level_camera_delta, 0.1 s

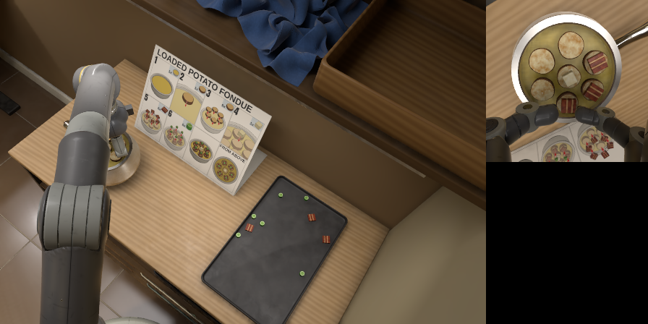R -293 998 631, -4 100 9, -41 -10 91, 20, tips 0 -23 158, 30 119 162, 0 20 160, -30 119 162. Base. Camera 1923, 7 87 50, 100 -8 0

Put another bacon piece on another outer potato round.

R498467469500510500501t500501500i500505496m500500500r500504496 B500500500
